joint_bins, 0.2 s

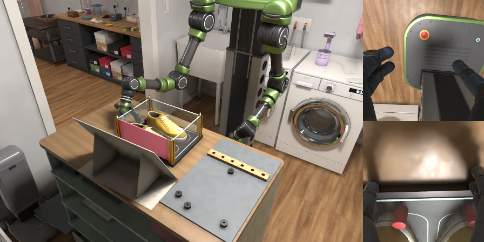R joints 8 26 85 17 -74 166, 671 -257 881, -2 12 -99, -99 -17 0, 126, tips 0 -75 145, 12 74 147, -12 74 146. L joints -5 -34 95 45 -65 74, 185 139 587, 0 1 -100, 0 -100 -1, 83, tips 0 51 145, 12 -49 147, -12 -50 146. Torso joints 598. Base. Camera 1463 753 1748, -65 -53 -55, -63 77 0

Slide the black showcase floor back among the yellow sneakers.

128 128 128 128 128 128 255 128 128 128 128 128 128 128 128 128 127 128 128 128 128 129 169 128 128 128 128 128 128 128 128 128 128 127 131 128
